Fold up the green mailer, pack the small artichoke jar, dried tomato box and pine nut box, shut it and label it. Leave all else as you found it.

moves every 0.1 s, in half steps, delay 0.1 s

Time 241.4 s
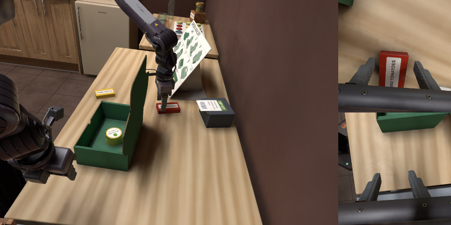C537 R446625340504593536600500491051e384525286 L506651457499600501476499597072e447539480

L496508501
hold
L495498504499500498486
L497496503
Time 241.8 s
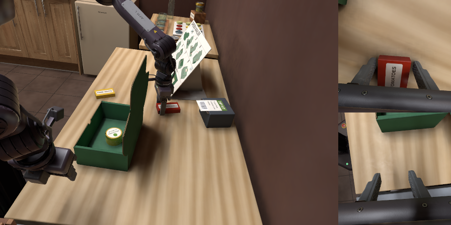C537 R446625340503593536600500491051e384525286 L505655457499600501476499597068e446542477

hold
hold
hold
hold
L496472501500500500497
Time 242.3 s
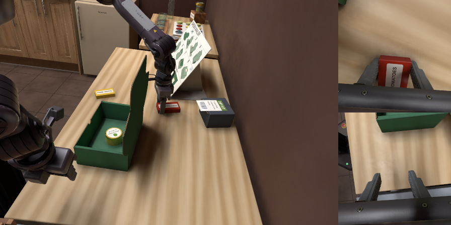C537 R446625340503593536600500491051e384525286 L506655457500600500476500597055e446542478

L497442503498500501508
L498412505e510438533
L500394504
L525400510501502502500
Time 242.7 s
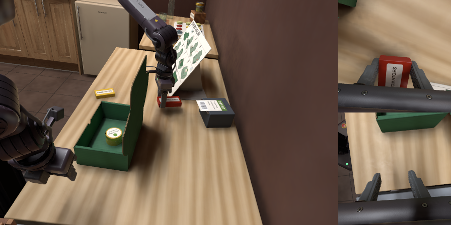C537 R446625340503593536600500491051e384525286 L506643457500600500476500597055e447533484

L544424520501504502500
L510458539500508500500
L458486558502510499500
L414498562500510500500
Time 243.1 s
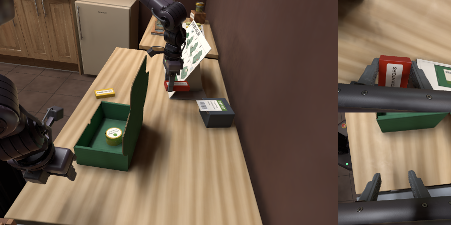C537 R446625340503593536600500490051e384525286 L511627462499600500480500598055e448524487

L391498556498508501500
L384498550500506500500
Re510502503 L386498543500506500500e443486583
L388500542500508500500
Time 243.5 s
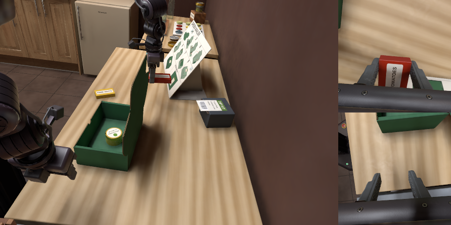C537 R446625341504593536600500491051e384525286 L489627475500600500486500599055e437519512

L388500542499508503500e429508573
L385500541499508503500e420514570
L387500529500508500500
L406498482500508500500
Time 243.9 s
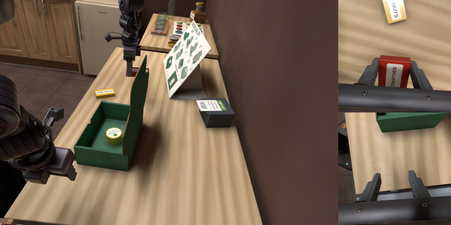C537 R446625340503593536600500491051e384526286 L465627484500600500492500600055e420519529

L433498429500510500500
L467500395501510502500
L491500379501508502500e591504428
L500498379500506500500e589502413
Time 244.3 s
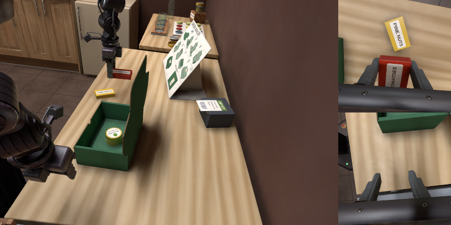C537 R446625341504593536600500491051e384526286 L450627472500600500499500600055e421521529

L498498381500506500500e583504407
L495498382500508500500
L497498382497508499500
L499502383497506499500
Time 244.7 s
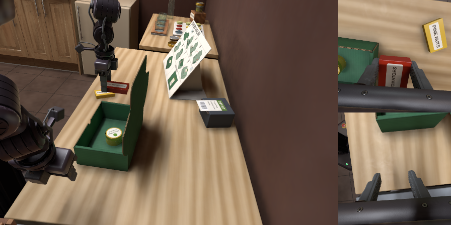C537 R446625340503593536600500491051e384526286 L450627445499600501504499600055e439522508

L499514394500506500500
L499542428
L498570467e508542448
L498584494497502499500e501542468
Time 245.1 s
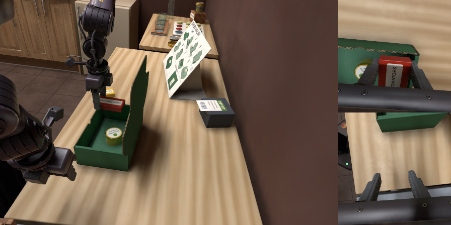C537 R446625340504593536600500491051e384526286 L450631422499600501508499600055e448528487

L499584503
L498576505
L500558504
L500532504
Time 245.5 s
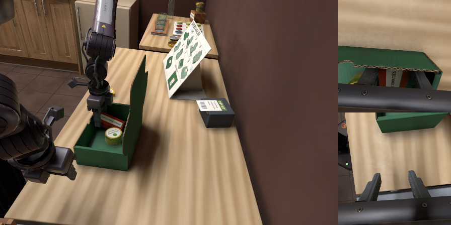C537 R446625340503593536600500491051e384526286 L450650421499600500509500600055e447537481

L499510503500500500513
hold
hold
hold
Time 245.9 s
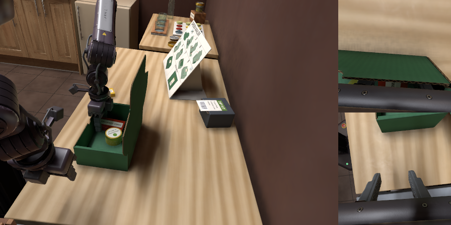C537 R446625340504593536600500491051e384526286 L450654421500600500509500600055e447540480

hold
hold
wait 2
L499470503
L499436503
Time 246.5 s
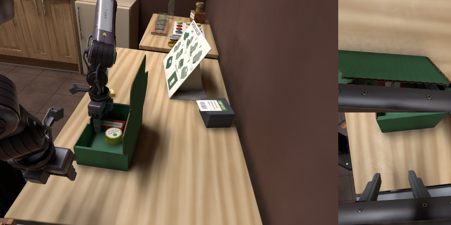C537 R446625340503593536600500491051e384526286 L450654421499600500509500600068e447540480

L497406503
L497394514500496500503
L501416553500488500500
L503450595500478500505e474462586
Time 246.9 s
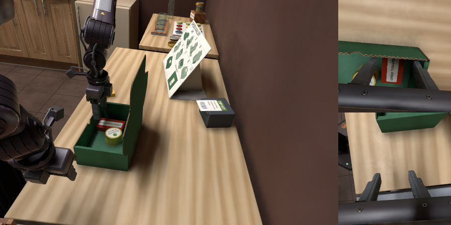C537 R446625340503593536600500491051e384526286 L450635422500600500508500600068e447530487

L505478618500472500500e460472600
L504494626500470500503
L501502628500470500500
L493508624501470502503
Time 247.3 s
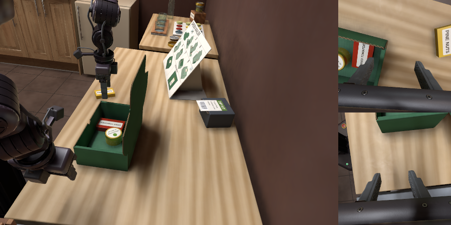C537 R446625340503593536600500491051e384525286 L451629445500600500488500599076e438524509

L473518617501470502500
L454528605500472500500
L449530581502478499500
L456524555502484499500
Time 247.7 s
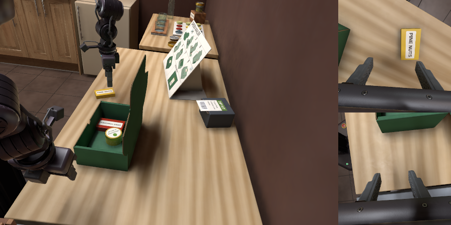C537 R446625340503593536600500491051e384525286 L446633471499600499466500594079e420524529

L476514526500490500500
L492504507
hold
hold
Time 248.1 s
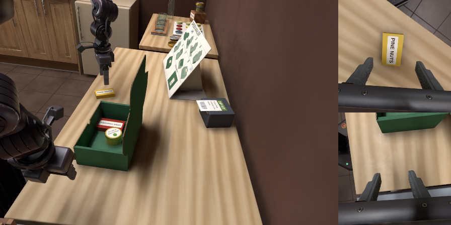C537 R446625340504593536600500491051e384525286 L440636479500600500459500591079e413525534

hold
hold
L485518493
L474538486
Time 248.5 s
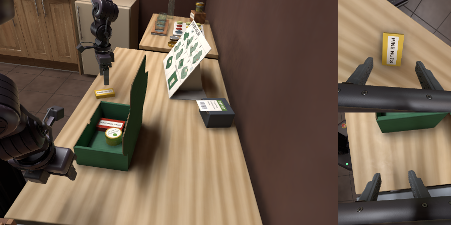C537 R446625340503593536600500491051e384525286 L440636479499600500459500591079e413525534

L468552482
L468560482500500500483
L479560489
L492550496
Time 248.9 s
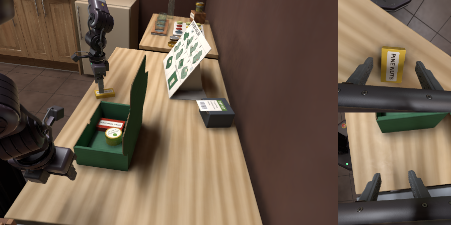C537 R446625340503593536600500491051e384525286 L434647475499600500459500591079e417530531

L496528500
L498508501
hold
hold
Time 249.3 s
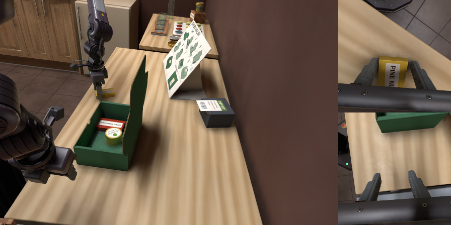C537 R446625340503593536600500491051e384525286 L433655474499600500459500591062e419534528

L498498501499500498486
hold
hold
hold
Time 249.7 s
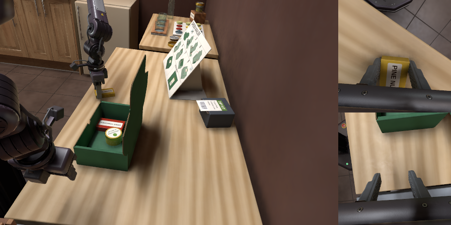C537 R446625340503593536600500491051e384525286 L433654474500600500459500591049e419534529

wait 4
L500500500
hold
hold
L499474498
L499444498
L498414501
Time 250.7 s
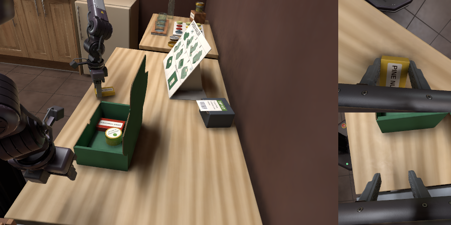C537 R446625340503593536600500491051e384525286 L434650474500600500459500591049e418533529

L500396504
L519402523500504500500
L543424540501508502500
L563458536501514502500
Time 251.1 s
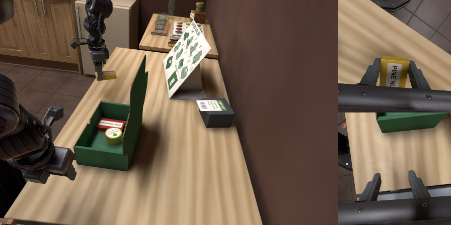C537 R446625340504593536600500491051e384525286 L437630477500600499461501592049e409525536

L571488514500520500500
L547500459500520500500
L512498406502518499500e589504441
L492498381502516499500e597504428
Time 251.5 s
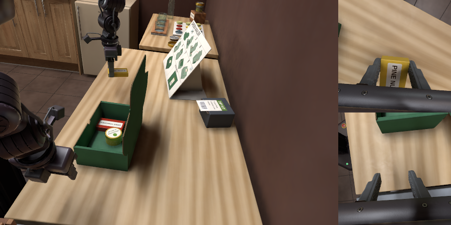C537 R447625341503593536600500491051e384526286 L449627474499600499473500596049e414524533

L487498379502514499500e591508419
L487498379500514500500e585512407
L488500381500514500500e576516399
L488500383499514498500e564516397
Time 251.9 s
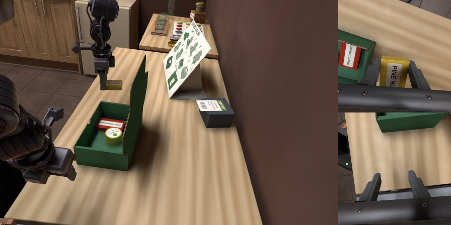C537 R446625340504593536600500490051e384526286 L447627447499600501485499599049e434525515

L490498382497514499500e553512391
L488498383498514501500
L488498383500514500500
L490498382500514500500
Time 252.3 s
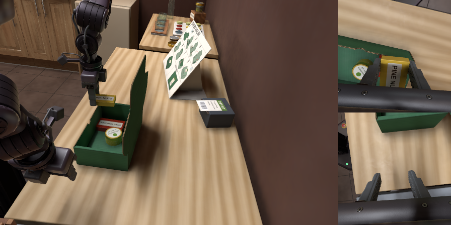C537 R446625340503593536600500491051e384525286 L444627420499600500495500600049e446528491

L494498385499514498500
L505504387497514499500
L516514400498514501500
L515540437
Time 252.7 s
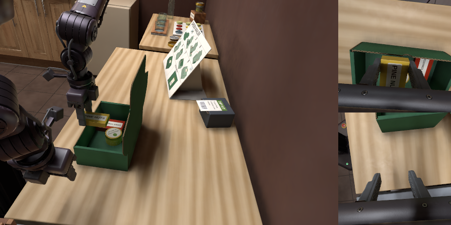C537 R446625340503593536600500491051e384525286 L445628394499600500506500600049e449532465

L508570476499504498500e487534458
L503584497e486538473
L501582504
L500572504
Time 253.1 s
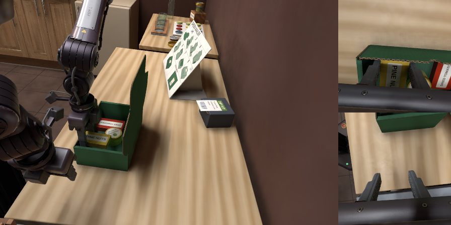C537 R446625340504593536600500491051e384525286 L447643388499600501509499600049e446538454

L497558503
L496532501
L499510503500500500513
hold
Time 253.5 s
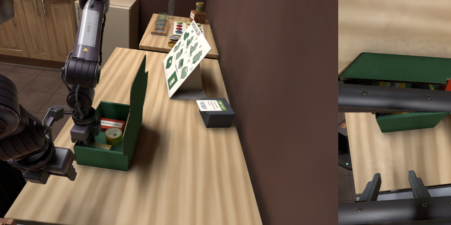C537 R446625340504593536600500491051e384525286 L447654388500600501509499600050e443545451

hold
hold
hold
hold
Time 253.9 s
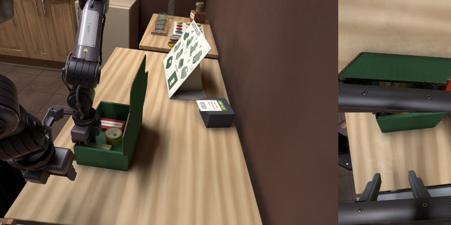C537 R446625340503593536600500491051e384525286 L447654388499600501509499600062e443545451

L497496503
hold
hold
hold
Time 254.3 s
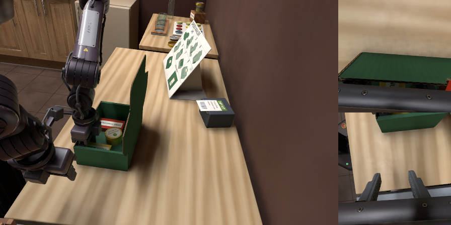C537 R446625340504593536600500491051e384525286 L447654388499600501509499600062e443545451

hold
hold
hold
L497498503
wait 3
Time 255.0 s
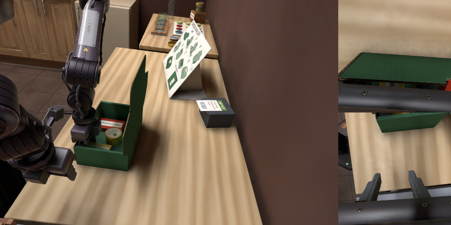C537 R446625340503593536600500491051e384525286 L447654388499600501509499600062e443545451

L499498503500500500486
hold
hold
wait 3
L499498503
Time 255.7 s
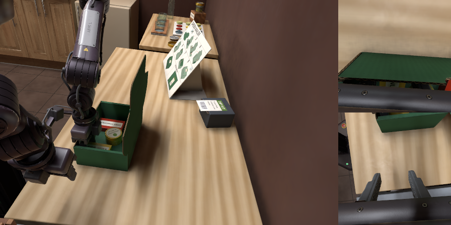C537 R446625340503593536600500491051e384525286 L447654388499600501509499600050e443545451

L501496502
L507494502
L513494501
L515498501
L515500501
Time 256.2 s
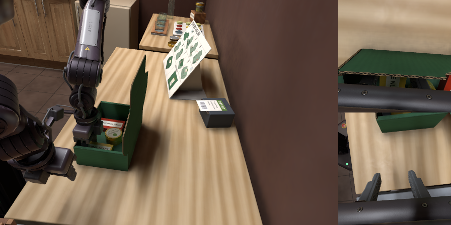C537 R446625340503593536600500491051e384525286 L449653388499600501509499600050e444545451

L511502500
hold
L499500503497500499512
hold
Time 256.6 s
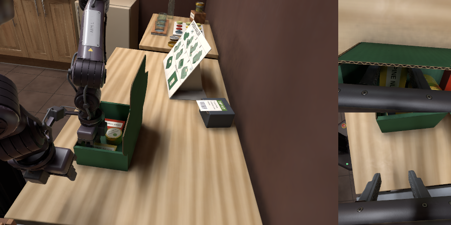C537 R446625340503593536600500491051e384525286 L451654388499600501509499600050e443545450

hold
hold
hold
hold
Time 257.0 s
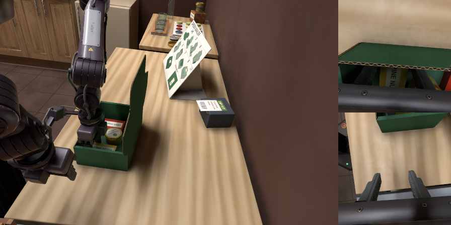C537 R446625340503593536600500491051e384525286 L451654388500600500509500600062e444545451

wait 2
L496474501500500500503
L496450506500500500507
L496442525
L495448551
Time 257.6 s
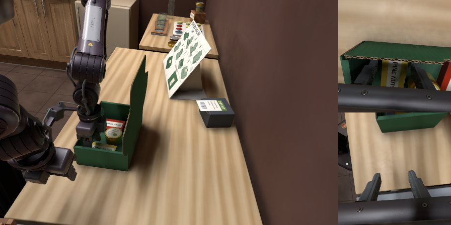C537 R446625340503593536600500491051e384525286 L451648388500600500509500600062e445542453

L500468581
L501488600e511476588
L500500609
L502506604
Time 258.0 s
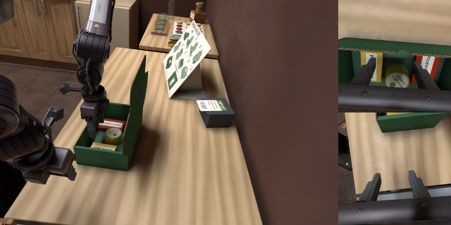C537 R446625340503593536600500491051e384526286 L451641404500600500509500600069e448536469

L499526573
L496546540
L496554517
L496548506
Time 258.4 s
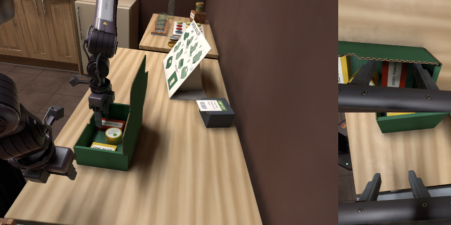C537 R446625340504593536600500491051e384526286 L451647421500600500509500600069e447537482

L496528501
hold
hold
L499498503500502500486
